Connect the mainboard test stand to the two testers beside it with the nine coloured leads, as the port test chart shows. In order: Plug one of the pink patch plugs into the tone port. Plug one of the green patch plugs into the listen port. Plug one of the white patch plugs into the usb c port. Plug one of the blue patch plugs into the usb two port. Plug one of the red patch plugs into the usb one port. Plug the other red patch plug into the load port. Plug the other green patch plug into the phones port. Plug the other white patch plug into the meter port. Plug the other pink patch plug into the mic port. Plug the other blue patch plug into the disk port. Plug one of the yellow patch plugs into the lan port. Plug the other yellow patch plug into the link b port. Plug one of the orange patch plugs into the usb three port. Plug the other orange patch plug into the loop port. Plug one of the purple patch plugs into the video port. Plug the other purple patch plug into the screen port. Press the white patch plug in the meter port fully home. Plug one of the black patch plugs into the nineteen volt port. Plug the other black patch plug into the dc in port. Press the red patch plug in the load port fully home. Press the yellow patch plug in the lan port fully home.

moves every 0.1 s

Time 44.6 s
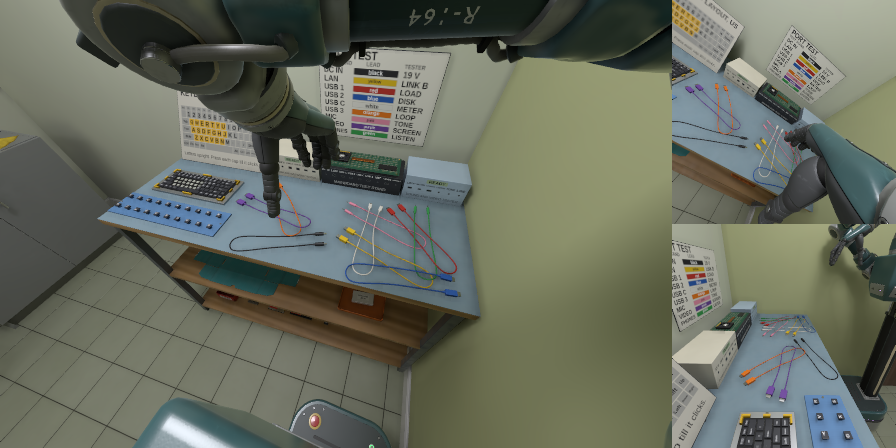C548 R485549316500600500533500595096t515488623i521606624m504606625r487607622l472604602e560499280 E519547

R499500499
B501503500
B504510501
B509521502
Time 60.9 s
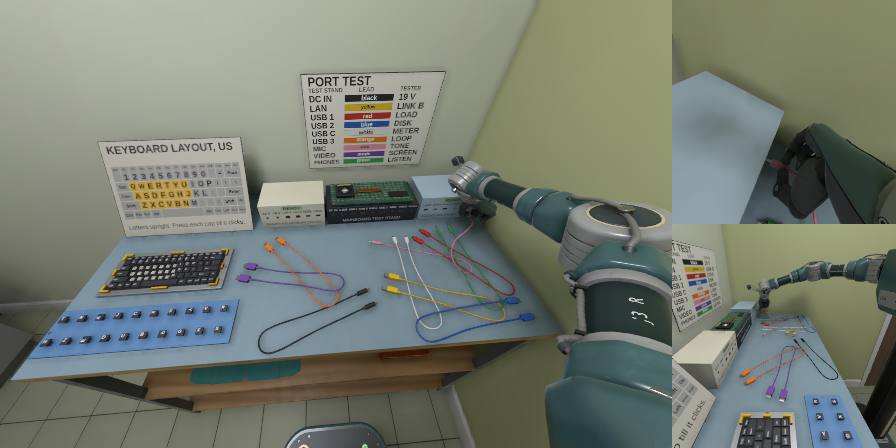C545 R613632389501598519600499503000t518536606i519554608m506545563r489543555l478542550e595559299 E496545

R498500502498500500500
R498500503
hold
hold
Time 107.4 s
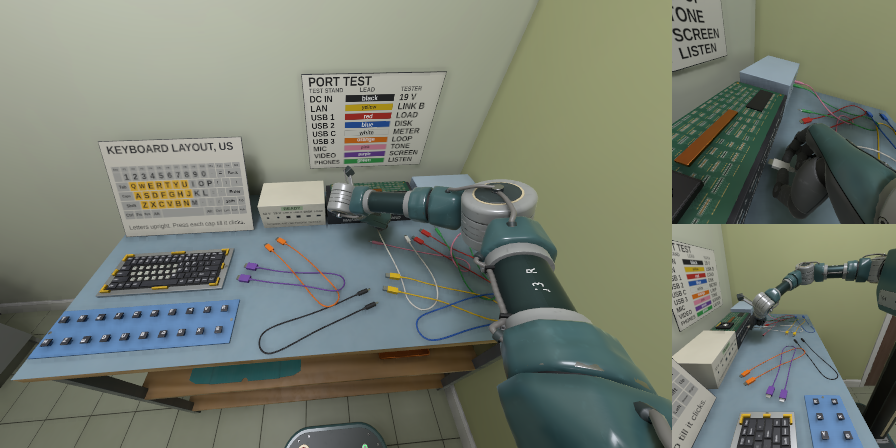C545 R532632384504591542600495500001t518535606i518558608m507545564r490543557l478541552e564561315 E496545

R498497504
R498498505
R499499504
R500501502
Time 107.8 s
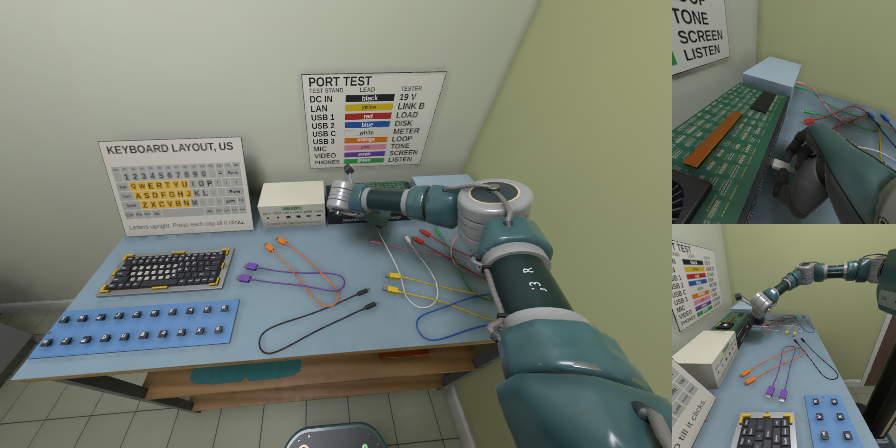C545 R532631386504591542600495500001t518535606i518558608m507545564r490543557l478541552e563561316 E496545

R500501501i501495497l501501500
R501502501t501505498i501494497m500500499r500500499
Rt501507497i501494496l500501499
Ri501493496
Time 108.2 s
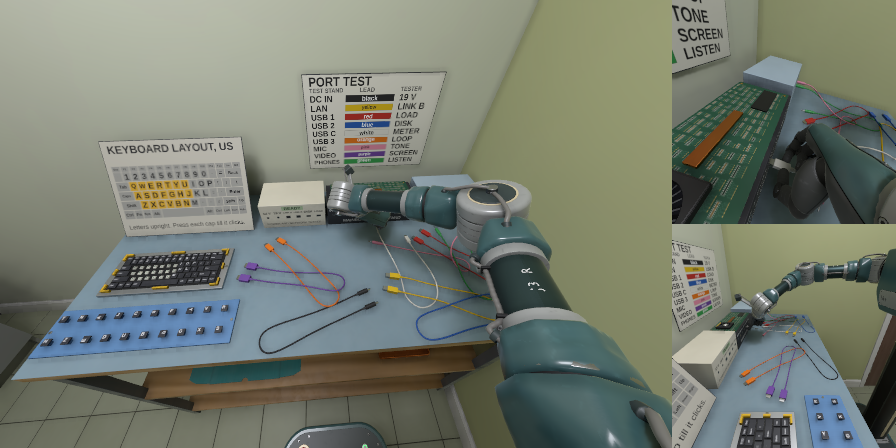C545 R532632387504591542600495501001t517535606i518558608m507545563r490543557l478542551e563562316 E496545

R499498501t502508496i502492495
Rt502509496i502491495
hold
hold
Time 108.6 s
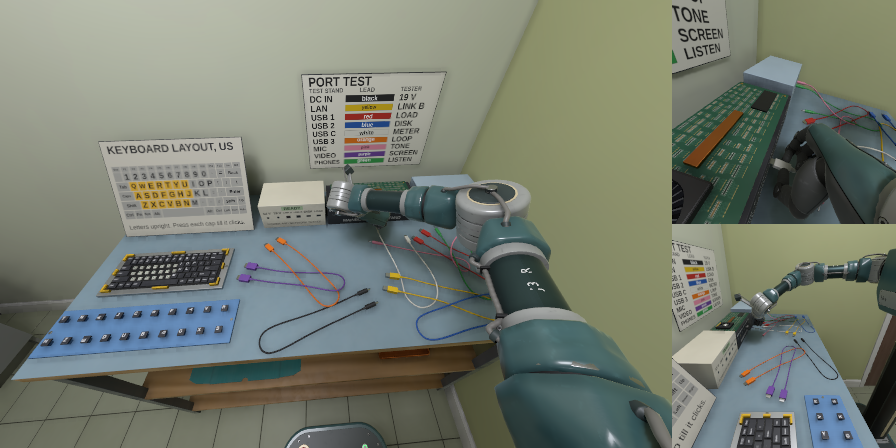C545 R532632387504591542600495501001t517535606i519558608m507545563r490543556l478542551e562562316 E496545

hold
R499498501501500499500t503515493i502486492l501500501
R499498502t504520488i504481487
R499498503500501499500t504520488
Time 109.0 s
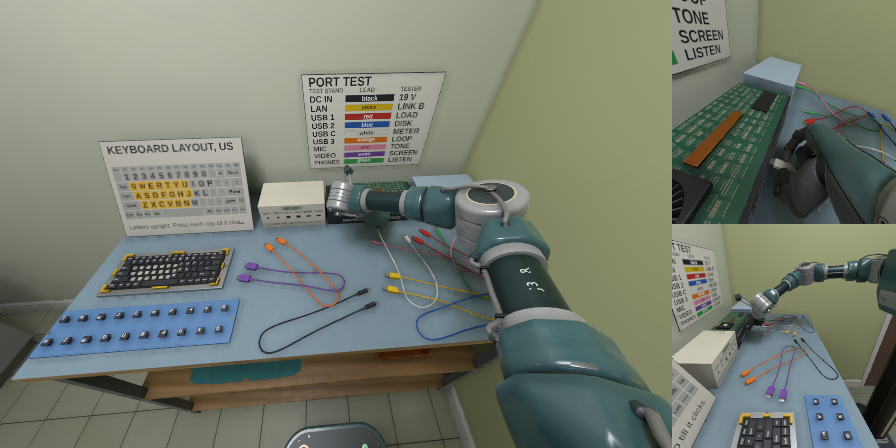C545 R532632387505590542600494501000t517536606i520558608m507545563r490543556l478542551e562562316 E496545

Rt505520488i503480486
R500498503500501503500l500500499
R500498503501501505500
R500497503501501498500
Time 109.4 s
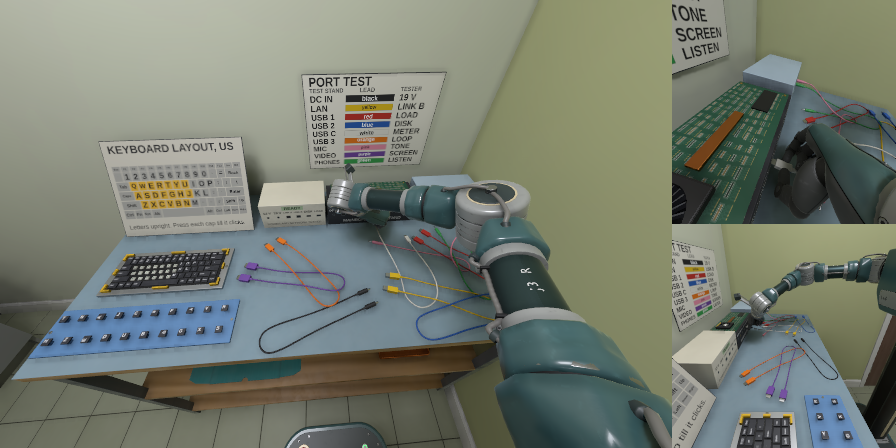C545 R532632388503591542600498499001t516536606i518558608m507545563r490543556l478542551e562562316 E496545

R499497504500501489500
R499498504500500493500
R499498504501500501500
R501497503501500504500
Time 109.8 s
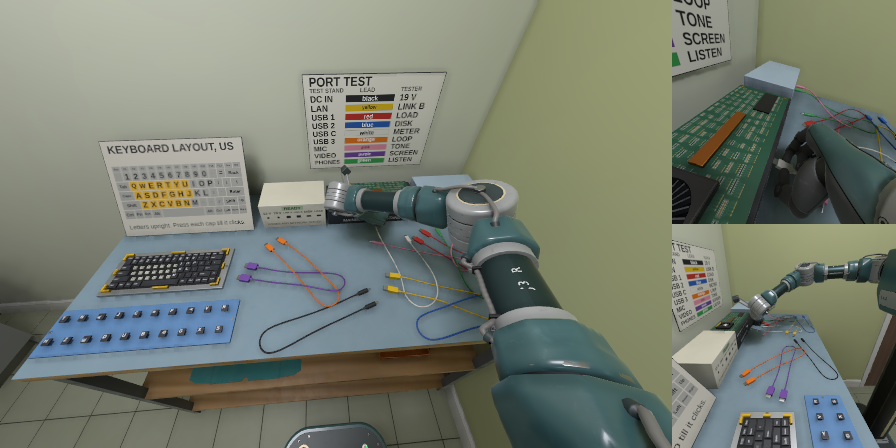C545 R532632388510590542599490499000t516536606i518558609m507545563r490543556l478542551e560563317 E496545

hold
hold
R499498501
hold
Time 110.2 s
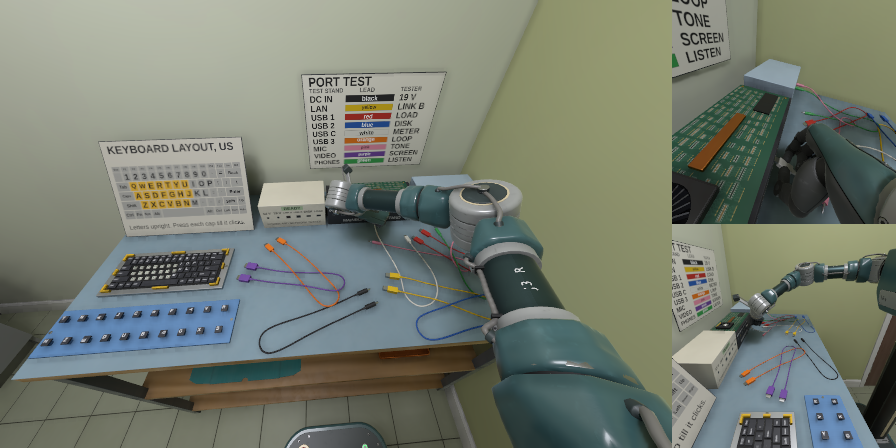C545 R532632389507590542600493499000t517538605i518558608m507545563r490543556l478542551e560562317 E496545

R499498501
hold
R499499498500499500500
R499499495500498499500
hold
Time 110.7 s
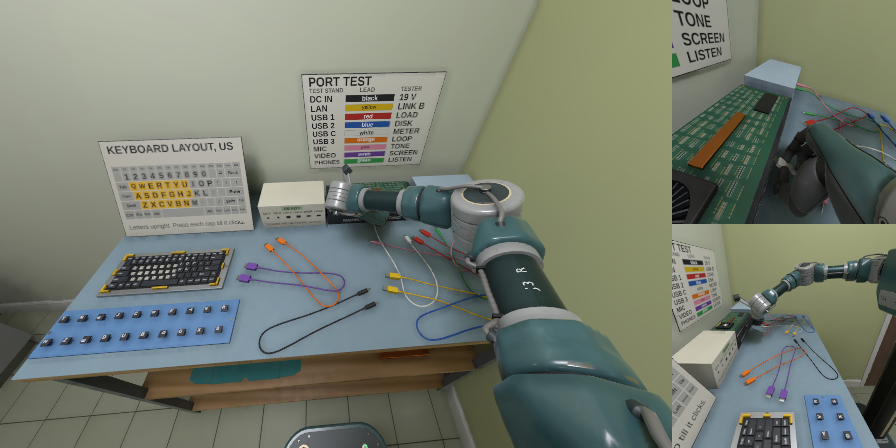C545 R532632388507590543600492500000t518538605i518558608m507545563r490543556l478542551e561562316 E496545

R500499497500499500500t503514493i504483488m500501499r500501499
Rt502510496i503487491m500501498
R499499498t501507498i502490493m500501499
hold
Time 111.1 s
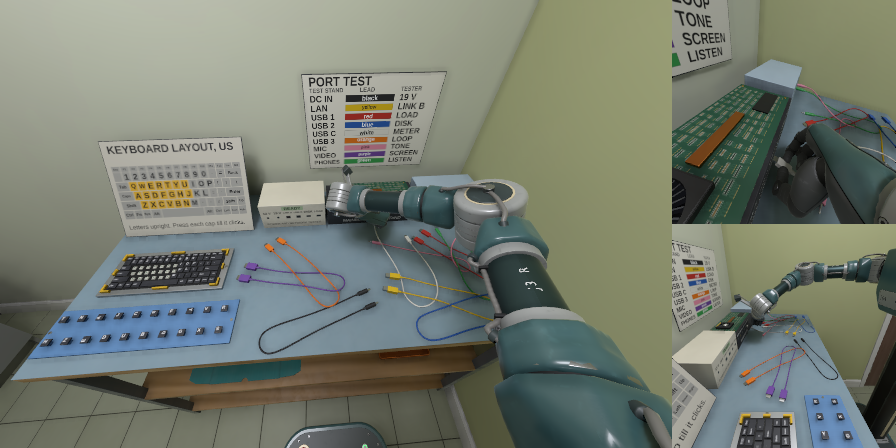C545 R532632387507590543600492501000t519536606i518557608m507546561r490544555l478542550e562562316 E496545

Rm500500501
hold
hold
hold
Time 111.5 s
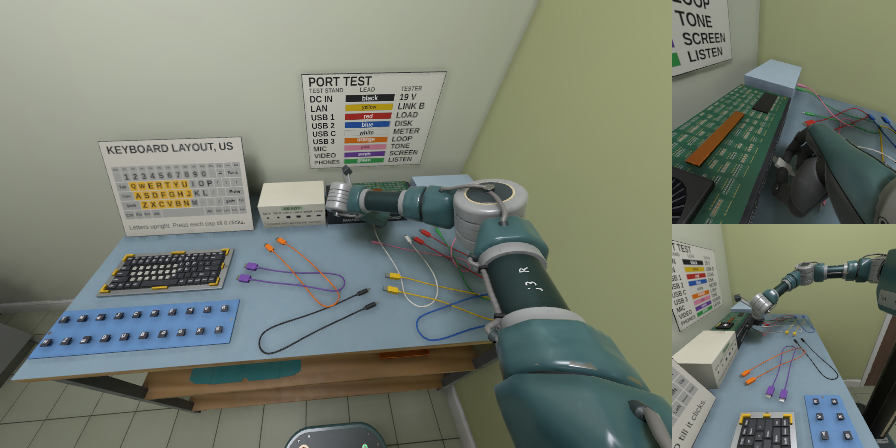C545 R532632387507590542600492501001t519536606i518557608m507546562r490544555l478542550e562562316 E496545

hold
hold
hold
hold
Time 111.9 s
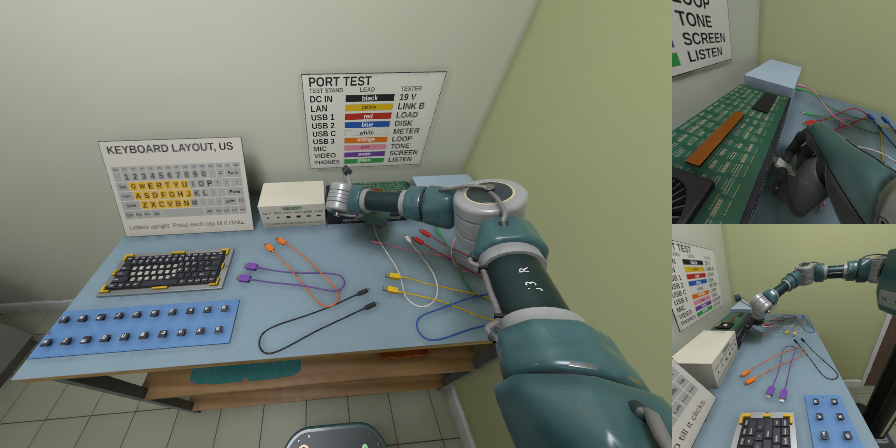C545 R532632387507590542600492501001t519536606i518557608m507546562r490544555l478542550e562562316 E496545

hold
hold
hold
hold
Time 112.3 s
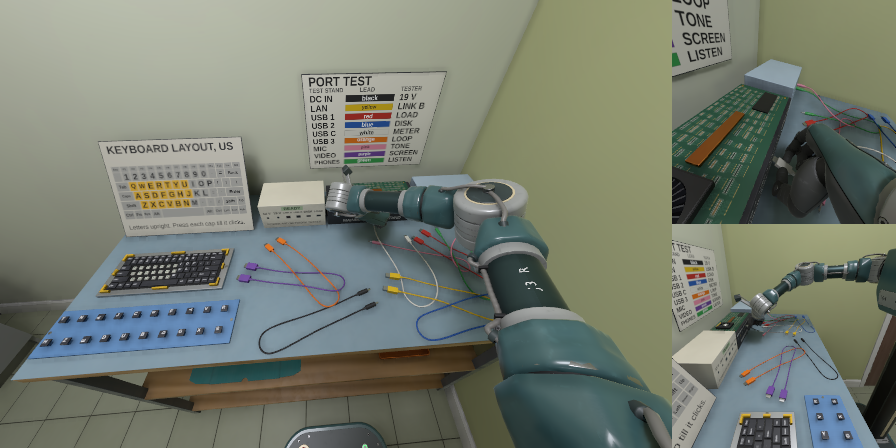C545 R532632387507590542600492501001t519536607i518557607m507546562r490544555l478542550e562562316 E496545

hold
hold
hold
hold
hold
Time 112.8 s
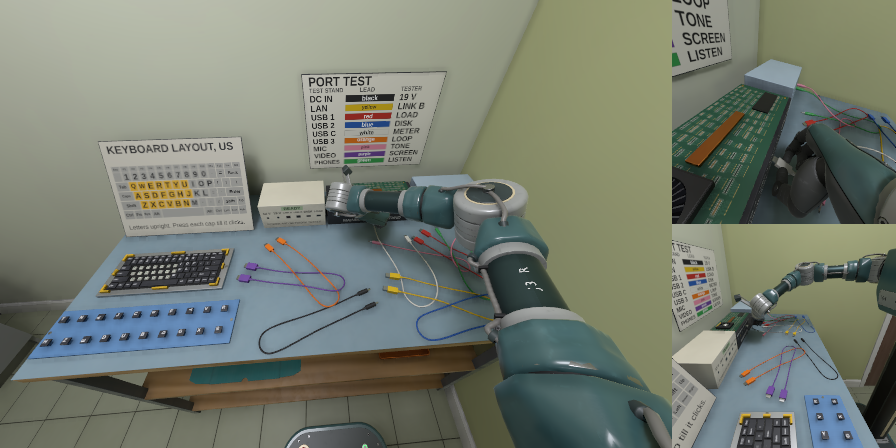C545 R532632387507590542600492501001t519536607i518557607m507546562r490544555l478542550e562562316 E496545

hold
hold
hold
hold
Rt500509495i502491495
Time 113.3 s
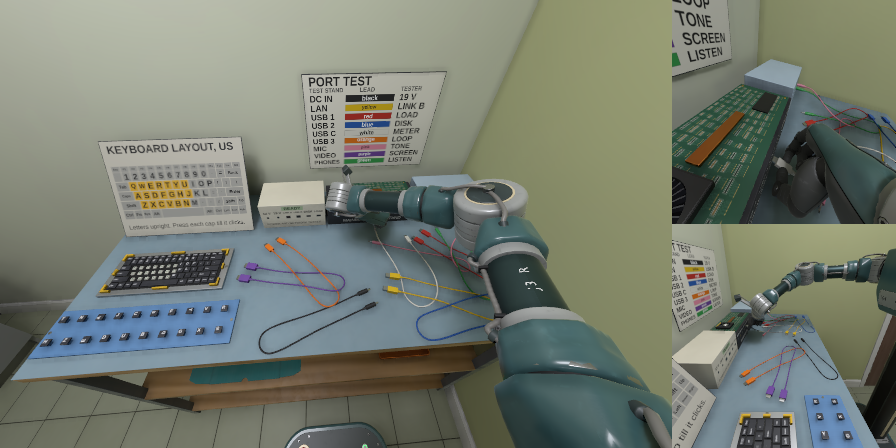C545 R532632387507590542600492501001t519536607i519557607m507546562r490544555l478542550e562562316 E496545

R499499496
R498499489
R494500482500499500500
R489501478499497501500
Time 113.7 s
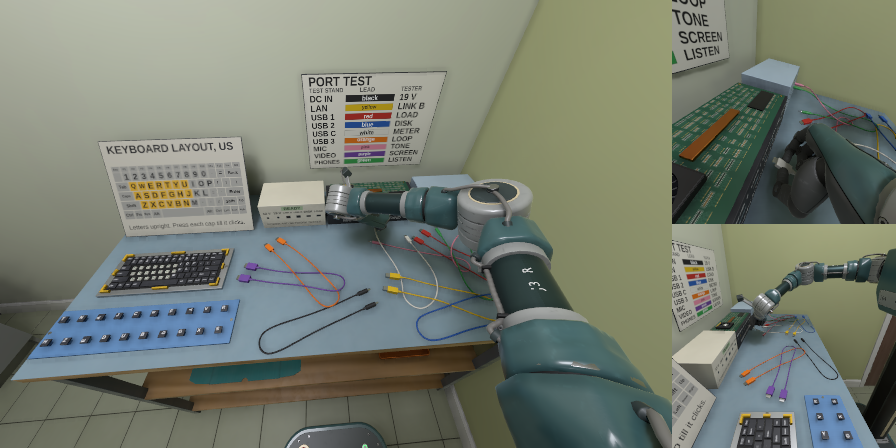C545 R531632383506590543600492502001t518536606i519557607m507546562r490544555l478542550e563561315 E496545

R482503479499494502500
R474506483499490503500
R469509487499487503500
R468510489498486504500
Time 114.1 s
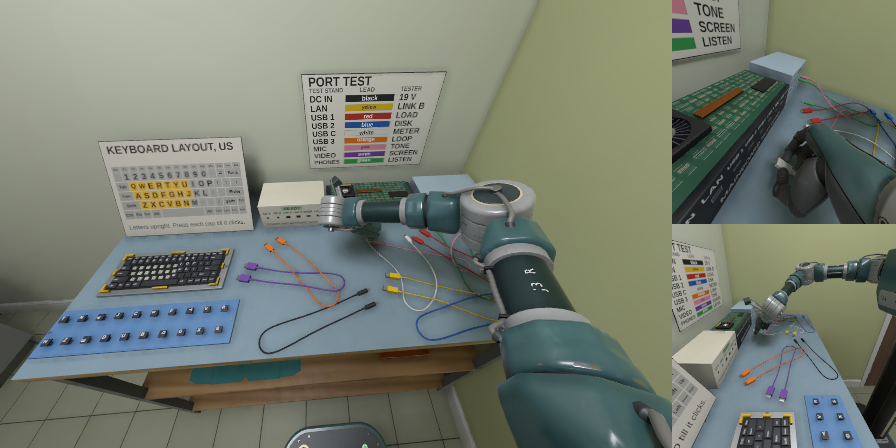C545 R523634377499591542599496512001t518536606i519557607m507546562r490544555l478542550e564562315 E496545

R473512491498488504500
R484515495499493502500
R494517497
R498514499
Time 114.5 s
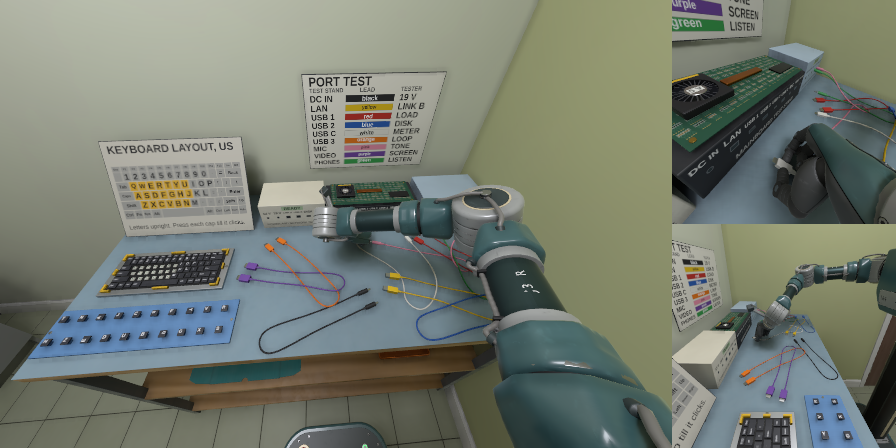C545 R514639374490592539597500525001t518536606i519557608m507546562r490544555l478542550e562565316 E496545

R499509499
hold
hold
Rt502512494i502489494
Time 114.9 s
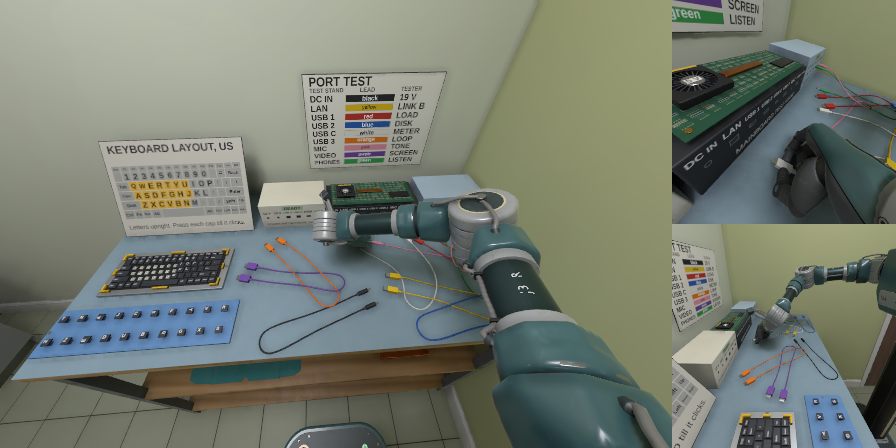C545 R514643374490591539597500525001t518536606i519557607m507546562r490544555l478542550e561566316 E496545

Rt502514493i502487493
Rt502516492i501485491
Rt501511494i499488492
Rt501505498i501495498
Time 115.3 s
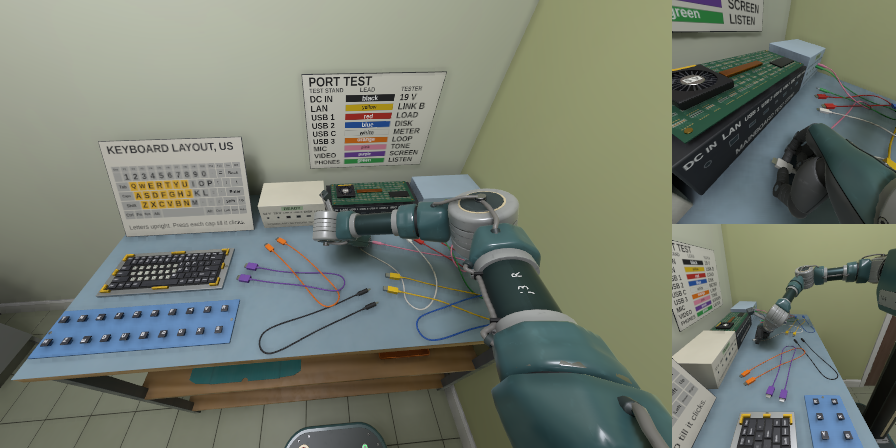C545 R514643374490592539597500525000t518536606i520557607m507546562r490544555l478542550e561566315 E496545

Rt500499500i502500500
Rt500499500i501501500
Rt500498500i501502500
Rt500498500i501502500
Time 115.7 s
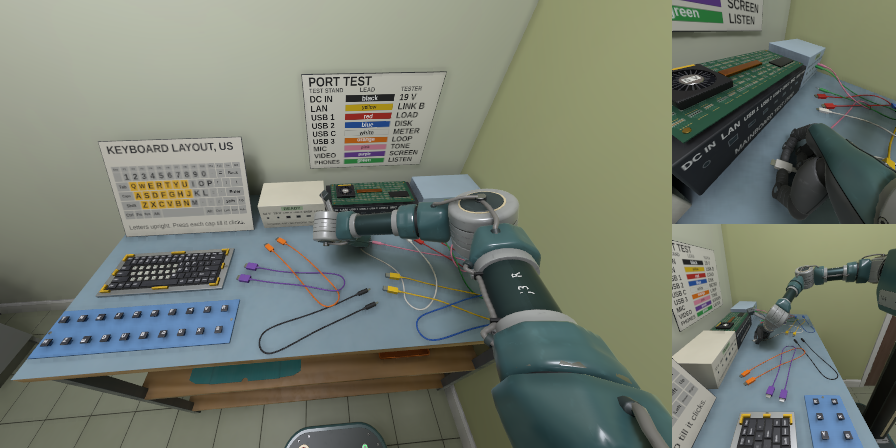C545 R514643374490592539597500525003t518534606i522558608m507546562r490544555l478542550e561566316 E496545

Rt500496500i500505499m500499502r500499501l500499501
Rt499493500i498506500m500498506r500497503l501497503
Rt499495500m500498507r500498506l500499504
Ri497502500m500499507r500499504l500499503
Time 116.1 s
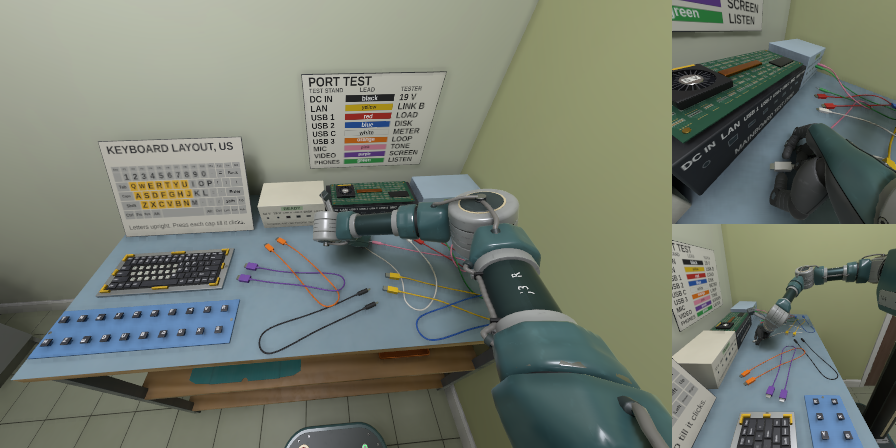C545 R514643374490592539597500525012t518528606i521565608m507544568r490541559l478540553e561566316 E496545

Ri498501500m500500506r500499506l501499505
Ri498500500r500499505l501499504
Rl501500504
R500500497i499500500
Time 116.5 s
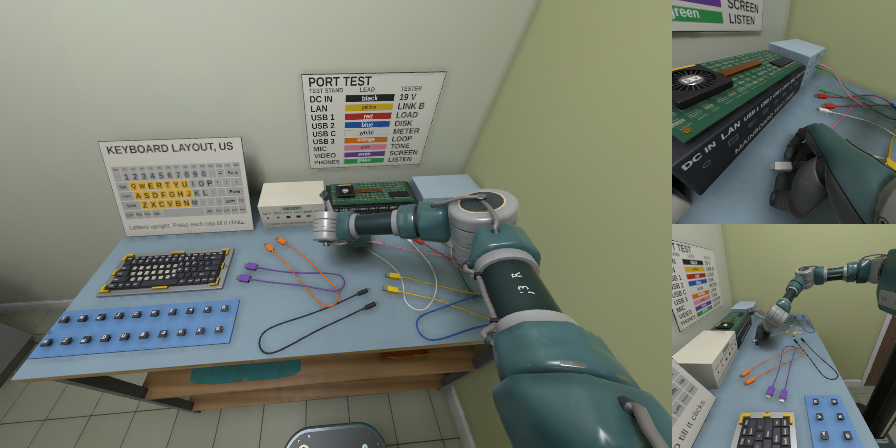C545 R514643374490592539597500525012t517527606i518565608m507543574r490540565l479539558e561566316 E496545

R501500494r500500501l500500501
R501500494
R500501497
R499502499
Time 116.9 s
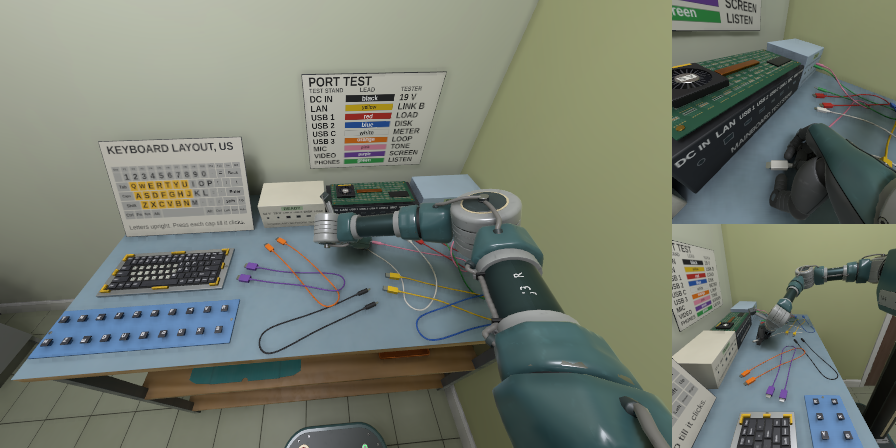C545 R515643373490591539597500525012t517527606i518565608m507543574r490540566l479539559e562566315 E496545

hold
hold
R499501499500497500500t500500501
R499501500500495500500
R500500500500494500500i500501501
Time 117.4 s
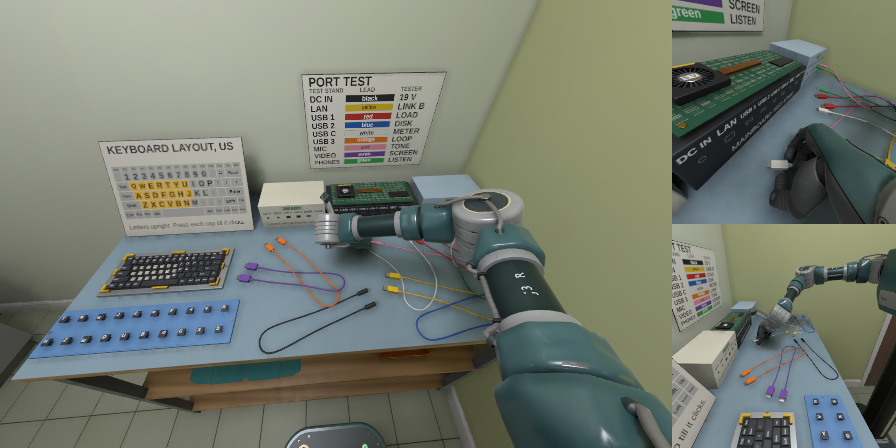C545 R514643373489591539596500528012t518527606i518565607m507543574r490540566l479539559e563566315 E496545

R500500500500494500500
R500500501500493500500
R500500501500493500500t499500500e505496499
R501500500500494500500
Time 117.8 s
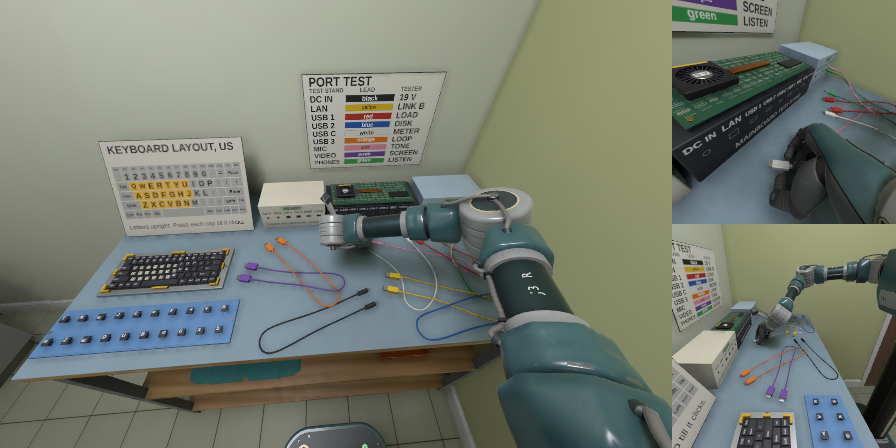C545 R514643373485592537593500537012t518527607i518566608m507543574r490540566l479539559e565565315 E496545

R501499500501494500500
R500500500501493500500t499500500i499500500
R499500500500493500500
R499500499500494500500
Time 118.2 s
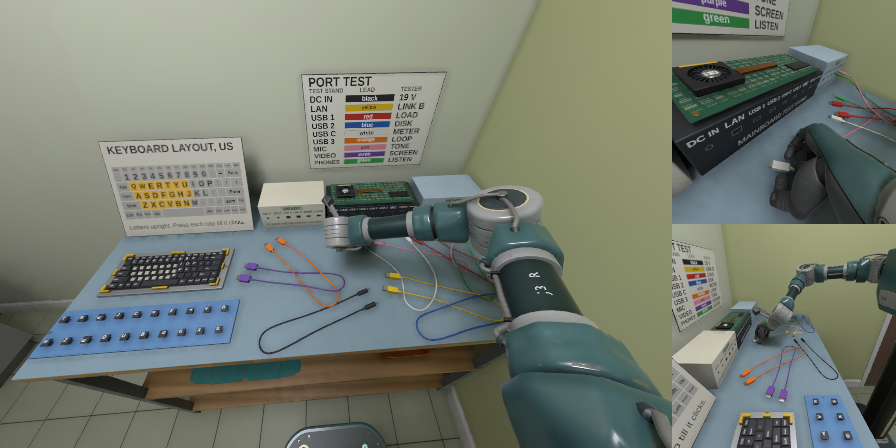C545 R515643374482591537589500545012t517527607i517566608m507543574r490540566l479539559e568563314 E496545

R500500499500494500500
R500501499500494500500
R500501499500493500500
R499501499500494500500
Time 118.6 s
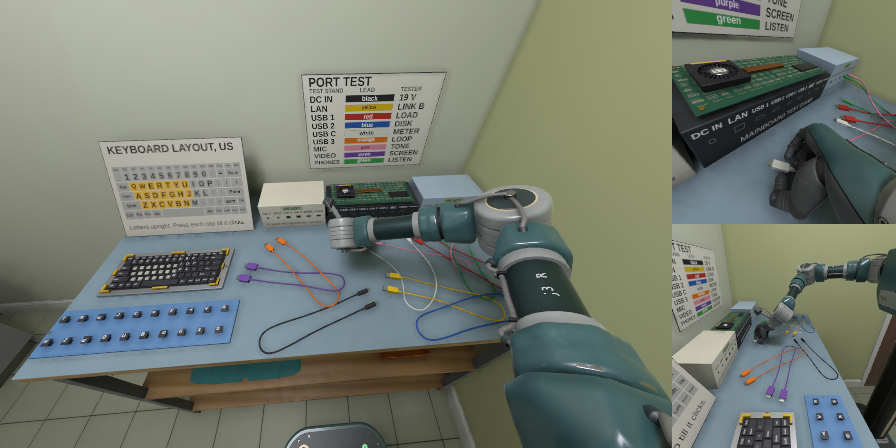C545 R515643374479591535585500552012t518527606i517566608m507543574r490540566l479539559e571563313 E496545

R499501499500494499500
hold
R500501499500498500500
Rt499499500
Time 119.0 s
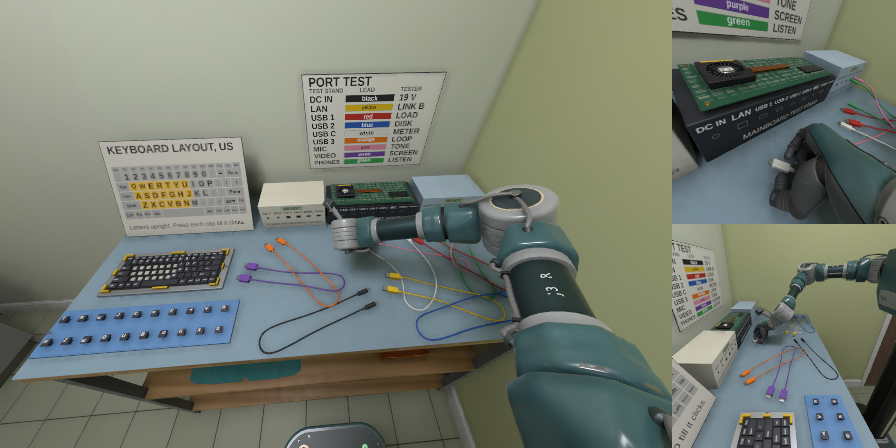C545 R514643374477592533582500558012t518528606i517566608m507543574r490540566l479539559e572562313 E496545

hold
R499501499
Rt499500500
hold
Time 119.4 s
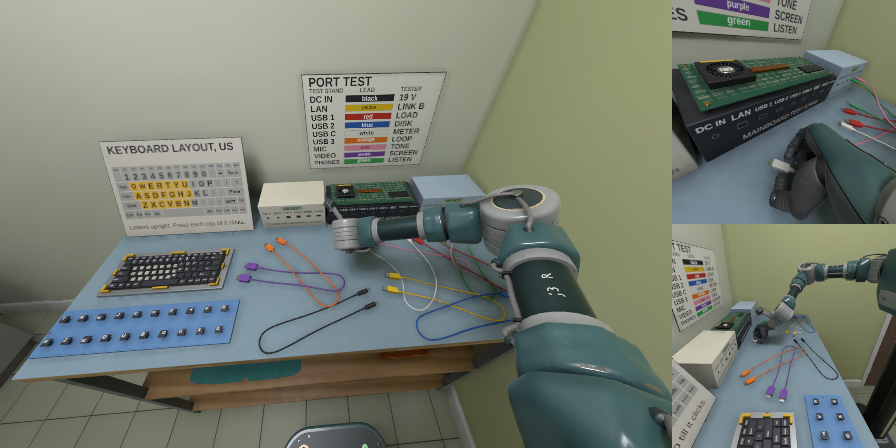C545 R515643374477591533581500558012t517527606i517565608m507543574r490540566l479539559e572562313 E496545

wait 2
Ri500501500
Rt499502500i500498500
Rt500505500i501495500
hold
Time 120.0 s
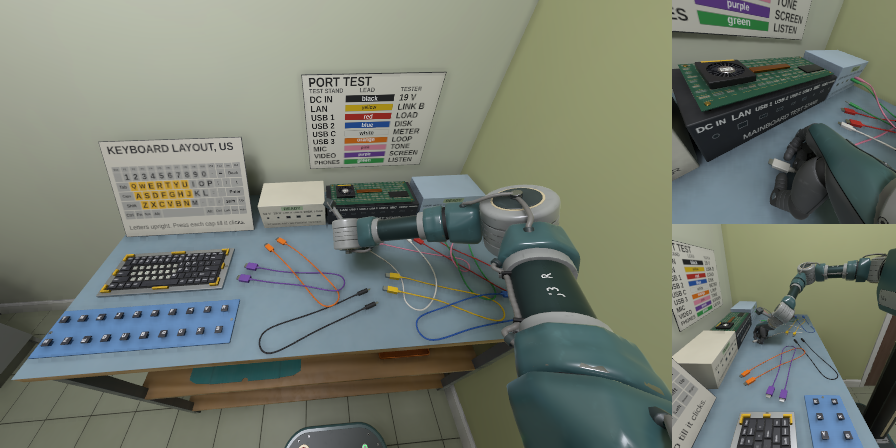C545 R514643374476591533581500558009t517529606i518562608m507543574r490540566l479539559e572562313 E496545

Rt500504500i500495500
Rt500503500i500495500
hold
Rt500503500i501495500
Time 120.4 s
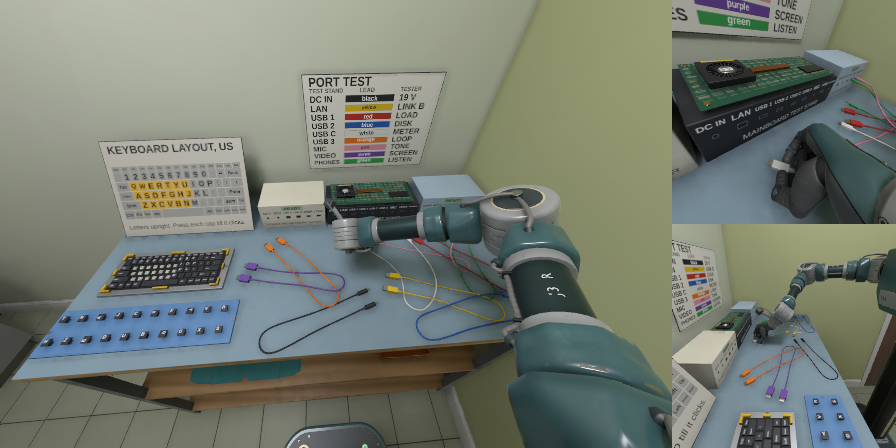C545 R515643374476591533581500558003t518532606i518558608m507543574r490540566l479539559e572562313 E496545

Ri501495500
Rt500501499i500498499
Rt500504497i500496497m500500497r500500497l500501498
Rt500507496i501494495l501500497
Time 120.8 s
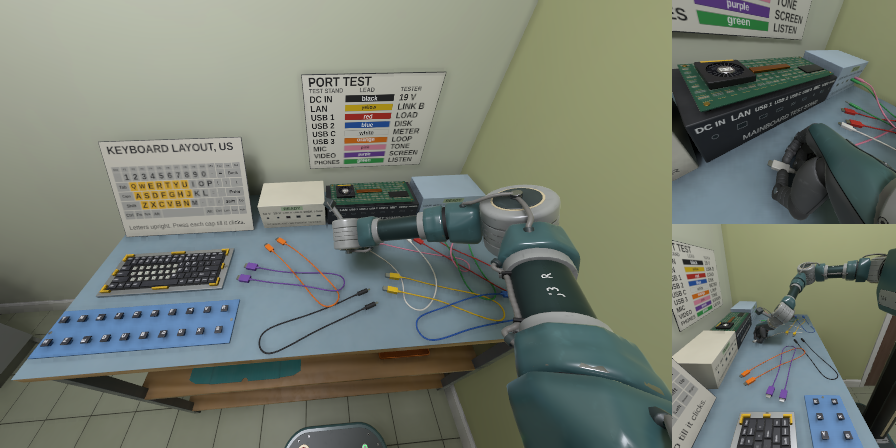C545 R515643374477591533581500558002t518534606i519557608m507544572r490540564l479540558e572562313 E496545

Ri501494496m500500497r500500497l501500497
Rt500507497i501492496m500500497r500500497l501501498
Rm500500497r500500497l500500498
Rm500500497r500500497l500500498
